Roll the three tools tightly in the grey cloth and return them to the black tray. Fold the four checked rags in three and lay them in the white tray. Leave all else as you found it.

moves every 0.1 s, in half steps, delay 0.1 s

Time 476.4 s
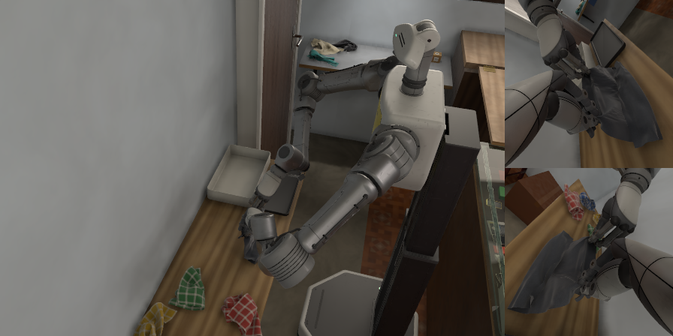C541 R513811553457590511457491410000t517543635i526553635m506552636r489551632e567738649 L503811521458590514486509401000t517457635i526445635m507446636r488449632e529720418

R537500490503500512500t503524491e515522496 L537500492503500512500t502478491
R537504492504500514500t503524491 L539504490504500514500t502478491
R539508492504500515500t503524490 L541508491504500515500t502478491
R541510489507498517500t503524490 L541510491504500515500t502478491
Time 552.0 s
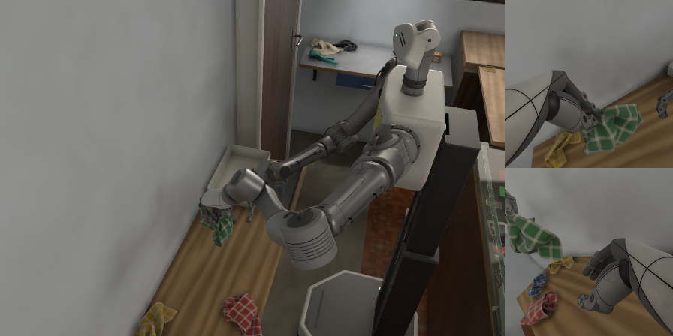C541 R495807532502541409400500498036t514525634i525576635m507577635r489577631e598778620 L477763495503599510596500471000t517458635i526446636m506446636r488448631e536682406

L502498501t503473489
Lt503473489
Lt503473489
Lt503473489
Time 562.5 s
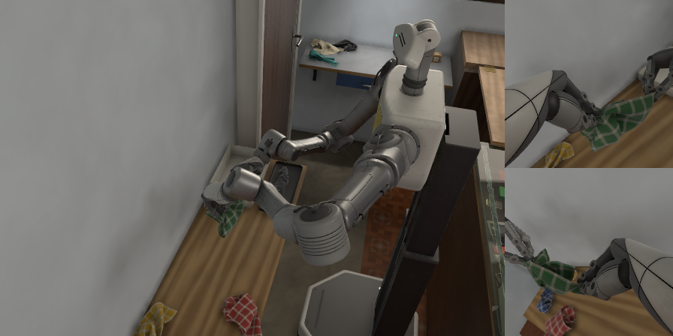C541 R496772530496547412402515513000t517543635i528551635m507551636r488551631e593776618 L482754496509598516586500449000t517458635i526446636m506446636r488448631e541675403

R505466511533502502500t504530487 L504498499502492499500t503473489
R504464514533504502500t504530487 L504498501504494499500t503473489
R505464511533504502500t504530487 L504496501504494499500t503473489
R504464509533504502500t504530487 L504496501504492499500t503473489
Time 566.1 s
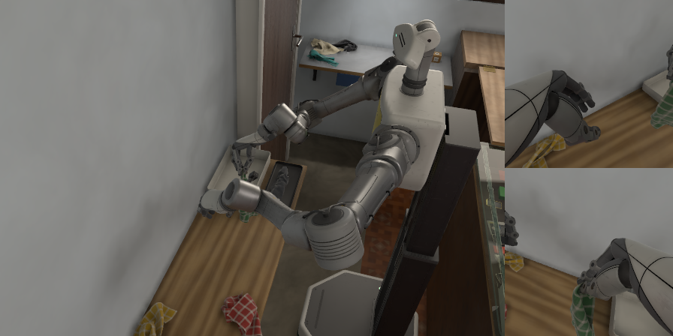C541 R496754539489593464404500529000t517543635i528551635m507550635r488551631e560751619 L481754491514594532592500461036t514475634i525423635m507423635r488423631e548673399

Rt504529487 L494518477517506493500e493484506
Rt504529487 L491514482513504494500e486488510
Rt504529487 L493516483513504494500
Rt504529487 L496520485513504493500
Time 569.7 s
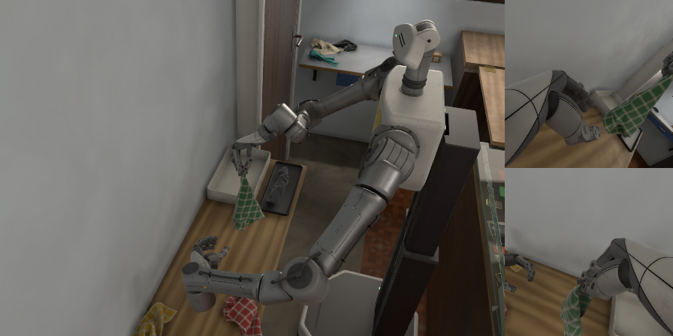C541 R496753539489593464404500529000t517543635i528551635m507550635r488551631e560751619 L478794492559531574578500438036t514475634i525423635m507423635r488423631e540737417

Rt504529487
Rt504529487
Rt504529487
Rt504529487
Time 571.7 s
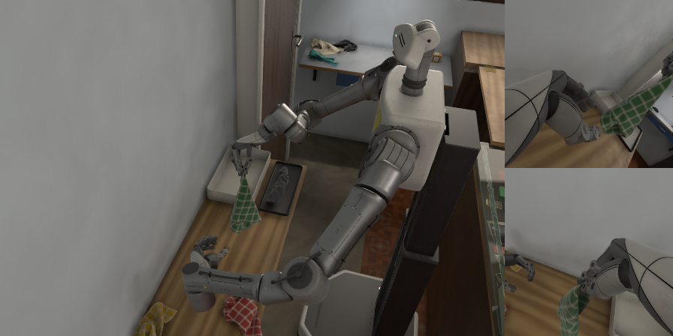C541 R496753539489593464404500529000t517543635i528551635m507550635r488551631e560751619 L478794492559531574578500438036t514475634i525423635m507423635r488423631e540737417

Rt504529487
Rt504529487
Rt504529487
Rt504529487
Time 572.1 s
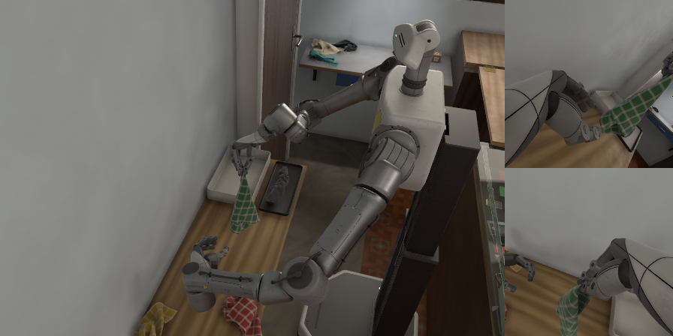C541 R496753539489593464404500529000t517543635i528551635m507550635r488551631e560751619 L478794492559531574578500438036t514475634i525423635m507423635r488423631e540737417

Rt504529487
Rt504529487
Rt504529487
Rt504529487
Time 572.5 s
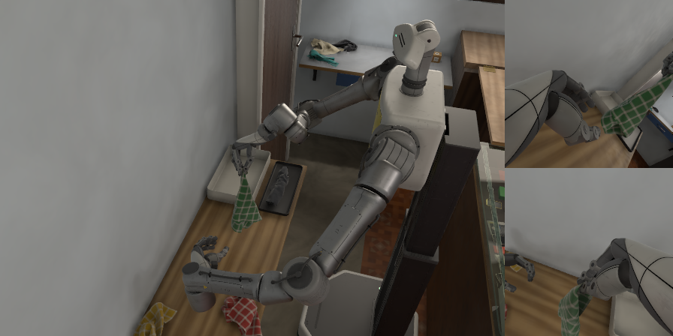C541 R496753539489593464404500529000t517543635i528551635m507550635r488551631e560751619 L478794492559531574578500438036t514475634i525423635m507423635r488423631e540737417

Rt504529487
Rt504529487
Rt504529487
Rt504529487
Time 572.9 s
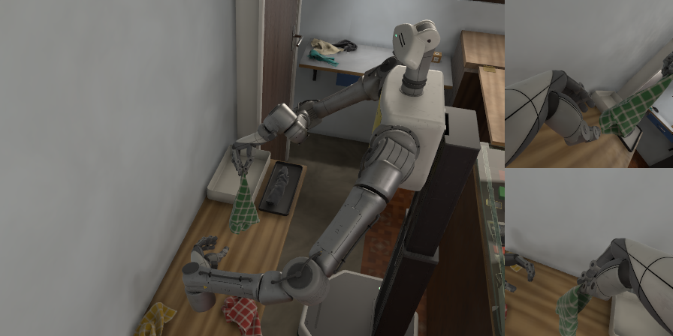C541 R496753539489593464404500529000t517543635i528551635m507550635r488551631e560751619 L478794492559531574578500438036t514475634i525423635m507423635r488423631e540737417

Rt504529487
Rt504529487
Rt504529487
R502498501506500498500t504529487e487484499
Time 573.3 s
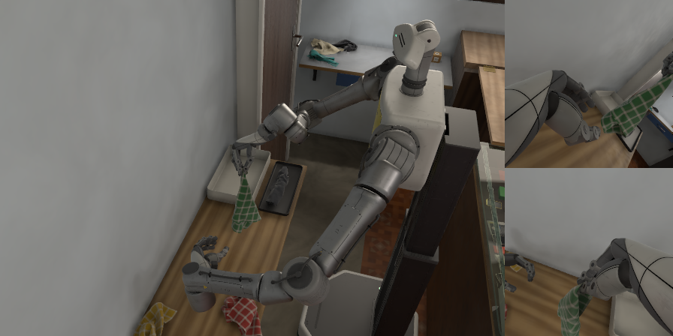C541 R496753539489593464404500529000t517543635i528551635m507550635r488551631e560751619 L478794492559531574578500438036t514475634i525423635m507423635r488423631e540737417

R502496501514500496500t504529487e473466501
R502496499517500495500t504529487e463452501
R504496499521500494500t504529487
R502496501525500493500t504529487e460446488
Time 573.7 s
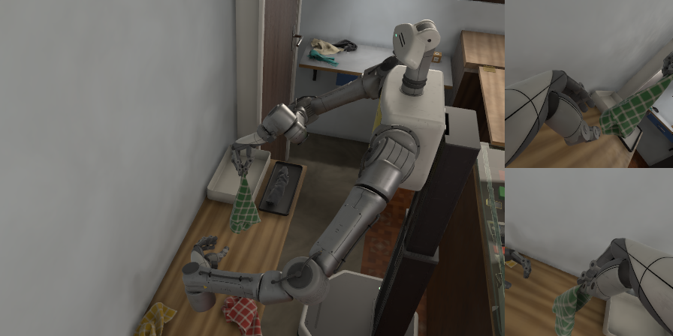C541 R496753539491596472404500529000t517544635i528551635m507550635r488551631e555745620 L478794492559531574578500438036t514475634i525423635m507423635r488423631e540737417

R502496499529500492500t504529487e453432488
R504494499531500492500t504529487e452424484
R504494499532500489500t504529487e455422479
R502496499532500489500t503529488e459424471
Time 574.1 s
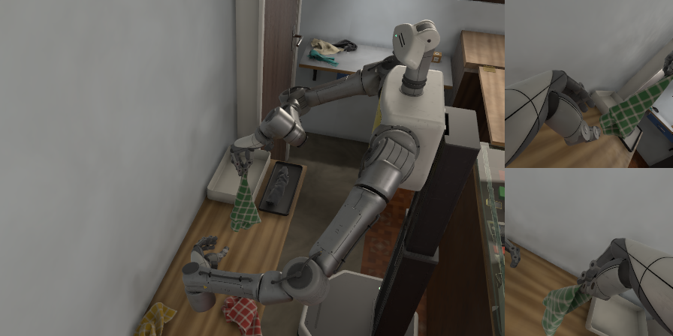C541 R497753539498600496404499529000t517544635i528551635m507551635r488551631e544728616 L478794492559531574578500438036t514475634i525423635m507423635r488423631e540737417

R502498499534500489500t503529488e464426464
R502496499535498491500t503529488e467426461
R502496499533498491500t503529487e470424458
R504498499530500490500t503529487e474420455
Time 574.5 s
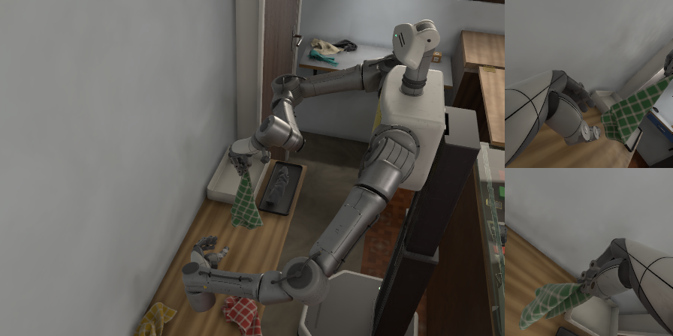C541 R497753540505598519404499528000t517544635i528552635m507551635r488551631e538716610 L478795492559531574578500438036t514475634i525423635m507423635r488423631e540737417

R504498499530500490500t503529487e479424452
R502498499529500492500t503529488e485434450
R502498499525500493500t503529488e490442453
R502496501521500494500t503529488e493448458
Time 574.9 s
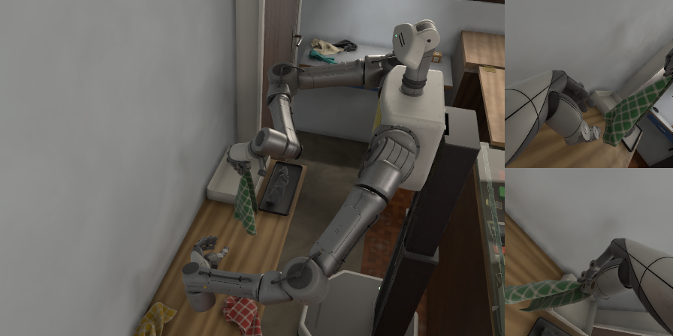C541 R497753540511591541404499528000t517544635i528552635m507551636r488551631e533700600 L478795492559531574578500438036t514475634i525423635m507423635r488423631e540737417

R504498499519500495500t503529487e497456457
R504498501514500496500t503529487e499466463
R502498501510500497500t503529487 Le496504507
Rt503528487e501486487
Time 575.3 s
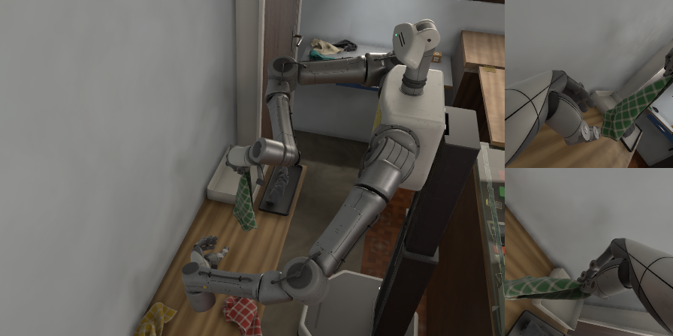C541 R497753541515583554404499528000t517545635i528552635m507551636r488551631e532690592 L478794491559531575578500438036t514475634i525423635m507423635r488423631e540736418

Rt503528487
Rt503528487
Rt503529488
R504496501t503529488
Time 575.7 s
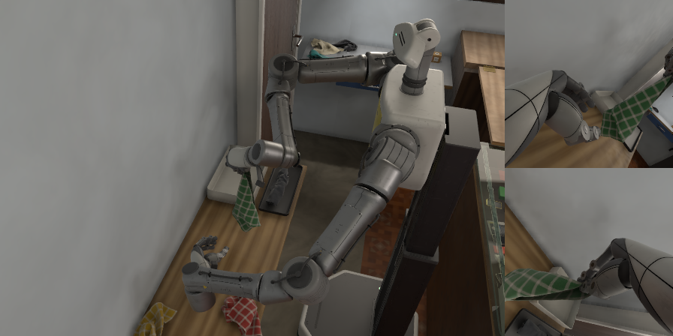C541 R497753541516582555404499528000t517544635i528552635m507551636r488551631e532688591 L478794492559531574578500438036t514475634i525423635m507423635r488423631e540737418

Rt503529488
Rt503528487
Rt503528487
Rt503528487
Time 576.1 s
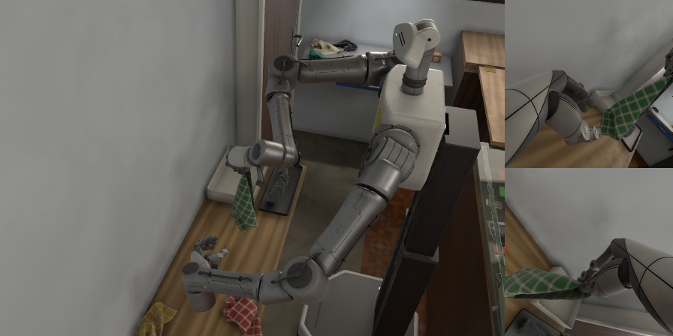C541 R497753541516582555404499528000t517545635i528552635m507551636r488551631e532688591 L478794492559531574578500438036t514475634i525423635m507423635r488423631e540737418

Rt503529488
Rt503529488
Rt503529488
Rt503528487
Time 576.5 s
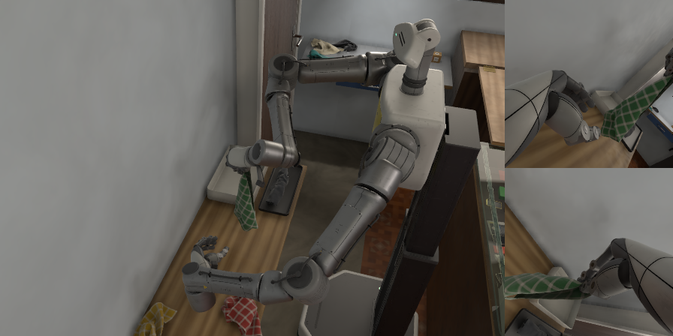C541 R497753541516582555404499528000t517545635i528552635m507551636r488551631e532688591 L478794492559531574578500438036t514475634i525423635m507423635r488423631e540737418

Rt503528487
Rt503528487
Rt503528488
Rt503529488
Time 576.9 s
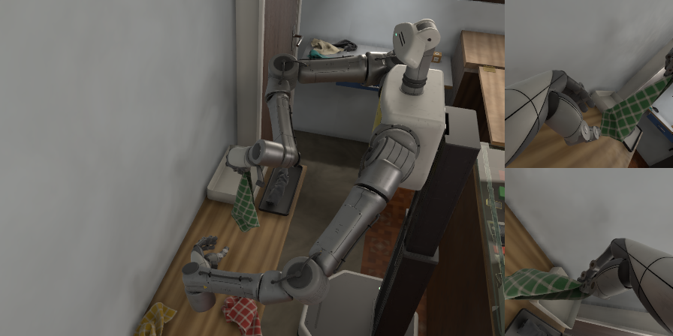C541 R497753541516582555404499528000t517544635i528552635m507551636r488551631e532688591 L478794492559531574578500438036t514475634i525423635m507423635r488423631e540737418

Rt503529488
Rt503529488
Rt503528487
Rt503528487
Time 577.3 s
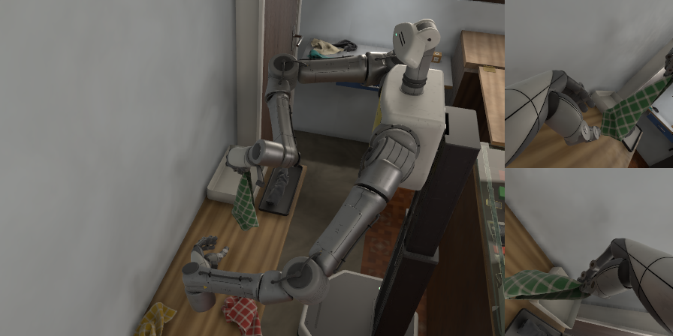C541 R497753541516582555404499528000t517545635i528552635m507551636r488551631e532688591 L478794492559531574578500438036t514475634i525423635m507423635r488423631e540737418

Rt503528487
Rt503528488
Rt503529488
Rt503529488
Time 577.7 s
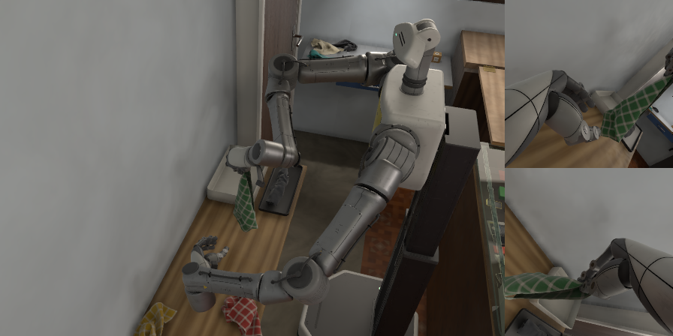C541 R497753541516582555404499528000t517544635i528552635m507551636r488551631e532688591 L478794492559531574578500438036t514475634i525423635m507423635r488423631e540737418

Rt503529488
Rt503528487
Rt503528487
Rt503528487
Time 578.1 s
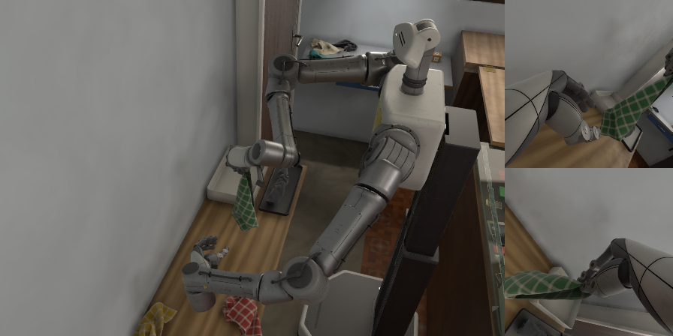C541 R497753541516582555404499528000t517545635i528552635m507551636r488551631e532688591 L478794492559531574578500438036t514475634i525423635m507423635r488423631e540737418

Rt503529488
Rt503529488
Rt503529488
Rt503528487
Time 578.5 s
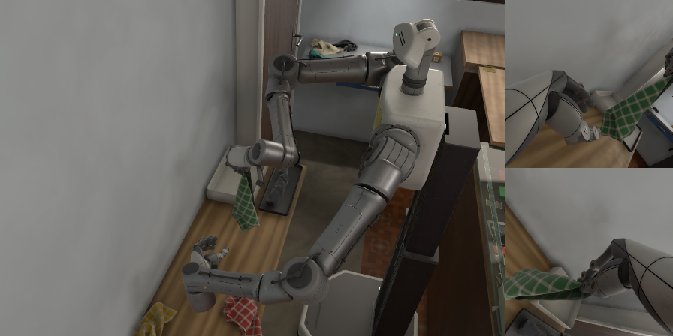C541 R497753541516582555404499528000t517545635i528552635m507551636r488551631e532688591 L478794492559531574578500438036t514475634i525423635m507423635r488423631e540737418

Rt503528487
Rt503528487
Rt503529488
Rt503529488
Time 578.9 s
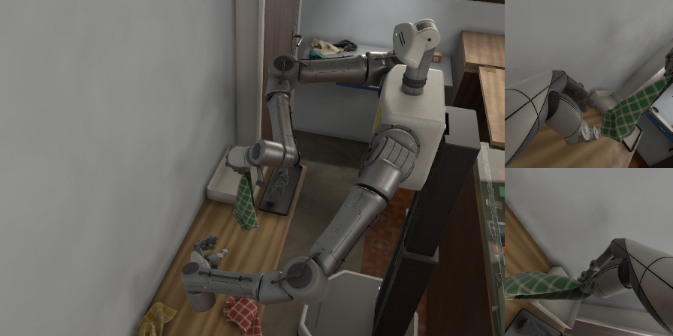C541 R497753541516582555404499528000t517544635i528552635m507551636r488551631e532688591 L478794492559531574578500438036t514475634i525423635m507423635r488423631e540737418

Rt503529488
Rt503528487
Rt503528487
R504498501500498500500t503528487
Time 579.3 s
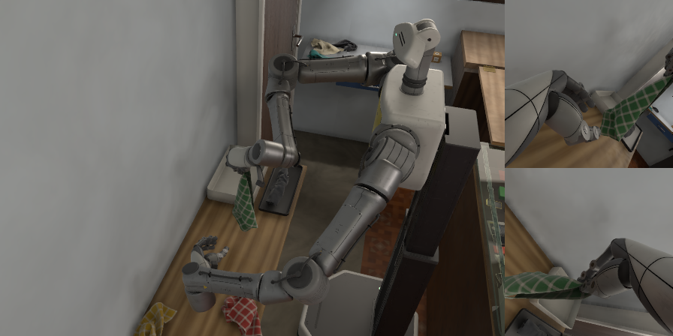C541 R497753541516582555404499528000t517545635i528552635m507551636r488551631e532688591 L478794492559531574578500438036t514475634i525423635m507423635r488423631e540737418

R504498501498492501500t503529488e499492502
R504496501494488502500t503529488e499478513
R506494500492484502500t503529488e501464510
R506494498490482501500t503528487e502454514
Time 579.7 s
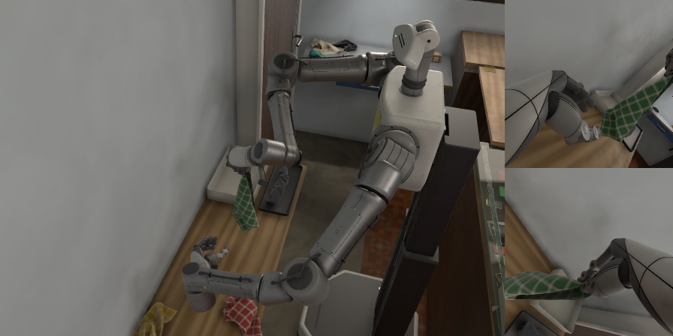C541 R497753541512583554403499523000t517544635i528552635m507551636r488551631e532686592 L478795492559531574578500438036t514475634i525423635m507423635r488423631e540738417

R506494498488480501500t503528487e503456518
R506494498488476501500t503528487
R506496500488474501500t503528487
R506496500485472500500t503529487
